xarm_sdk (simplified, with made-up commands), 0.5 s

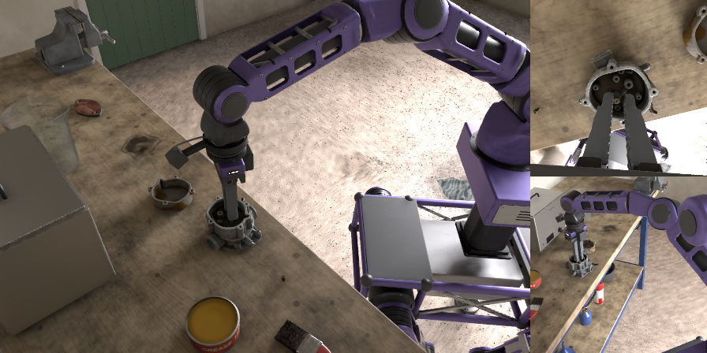R 606 289 965, 1 -1 -100, 40 -92 2, 13. Camera 490 824 1548, 7 -73 -68, -100 -10 0
arm.set_servo_cartesian([605.7, 288.8, 965.3, 179.1, -0.1, 23.5])
arm.set_gripper_position(136)

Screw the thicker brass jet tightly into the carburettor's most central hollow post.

arm.set_servo_cartesian([605.8, 288.9, 965.4, 179.1, 0.0, 23.1])
arm.set_gripper_position(0)
